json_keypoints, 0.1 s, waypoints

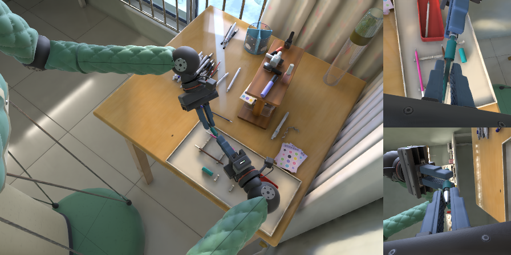R 623 10 903, -26 97 -3, 15 1 -99, 10. L 605 76 904, 18 -68 -71, -97 -26 0, 11. Base. Camera 417 -333 1682, 15 46 -87, 96 -28 2
{"right": {"points": [654.4, -105.9, 906.3, 620.9, 9.7, 918.2, 625.4, 10.1, 888.1]}, "left": {"points": [583.5, 158.4, 989.0, 590.3, 72.5, 904.1, 620.0, 80.4, 904.1]}, "base": [0.0, 0.0, 0.000]}

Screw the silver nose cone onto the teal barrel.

{"right": {"points": [654.7, -106.3, 906.1, 620.4, 9.2, 923.1, 626.5, 9.8, 883.1]}, "left": {"points": [583.4, 159.3, 989.2, 595.3, 74.7, 904.3, 614.6, 79.8, 904.3]}, "base": [-0.1, 0.2, 0.000]}
